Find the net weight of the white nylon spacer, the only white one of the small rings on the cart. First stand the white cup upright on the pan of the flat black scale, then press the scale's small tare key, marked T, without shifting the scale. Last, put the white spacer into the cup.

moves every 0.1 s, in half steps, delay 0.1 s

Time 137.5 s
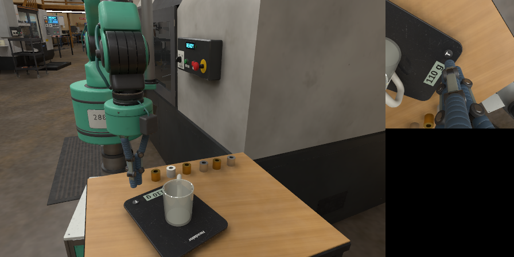C522 R464585378500600500407500463002e429423463

R500542498
R500550498
R500546498
R500534498
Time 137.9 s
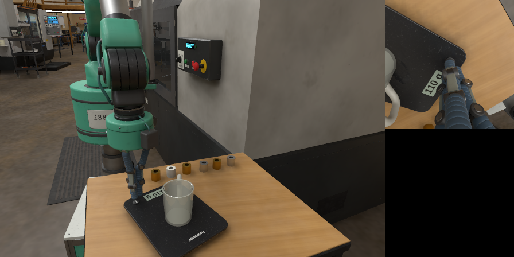C522 R464595378499600501407500463002e430428459

R500520500
R500516500
hold
R500508500
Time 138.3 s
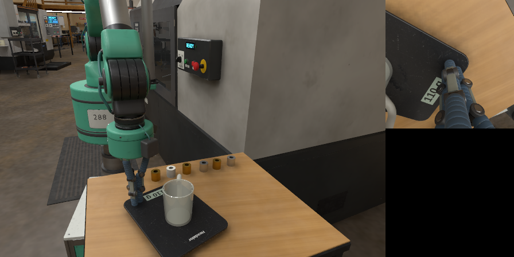C522 R464597378500600500407500463002e431430458

hold
hold
R500498500
R500484502
R504460509
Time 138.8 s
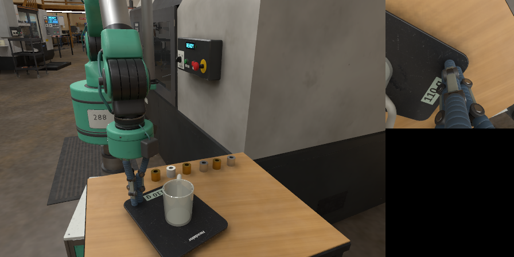C522 R464596378500600500407500463002e430429459

R511444522500502500540
R521448543500514500540
R531462565500526500540
R538470580500530500539
